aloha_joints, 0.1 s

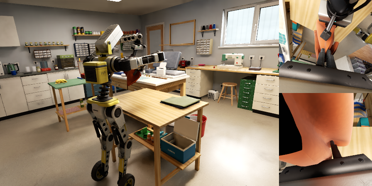R joints 99 35 -101 96 -56 48 -42, 460 5 272, -1 68 -73, 100 1 0, 32. L joints 129 -12 -114 44 123 -115 -44, 468 15 459, 0 39 -92, -100 0 0, 7. Torso joints 468. Base. Camera -924 -1046 549, 78 57 -27, 58 -82 -5
[2.253, -0.203, -1.996, 0.775, 2.139, -2.010, -0.764, 0.07, 1.723, 0.609, -1.765, 1.683, -0.974, 0.833, -0.738, 0.29, 0.468, 0.000, 0.000, 0.000]

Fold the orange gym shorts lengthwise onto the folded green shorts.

[2.254, -0.204, -1.996, 0.773, 2.139, -2.013, -0.765, 0.05, 1.727, 0.614, -1.761, 1.680, -0.968, 0.843, -0.742, 0.23, 0.469, 0.000, 0.000, 0.000]
